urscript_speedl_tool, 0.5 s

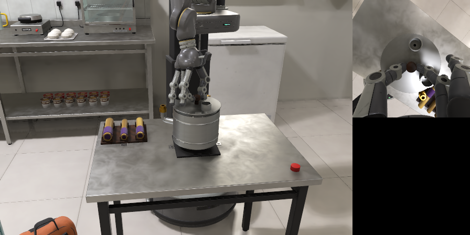R 77 445 1121, 18 96 -23, -77 -1 -64, 21, tips 0 -23 175, 30 95 176, 0 21 177, -30 95 176. Camera 663, 0 43 90, 100 0 0

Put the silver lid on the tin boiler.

speedl(in_tool([-0.006, 0.000, 0.023, 0.00, 0.00, 0.00]), a=5)
rq_move(246)
set_thumb([0.000, 0.000, 0.000])
set_index([0.000, 0.000, 0.000])
set_middle([0.000, 0.000, 0.000])
set_ring([0.000, 0.000, 0.000])
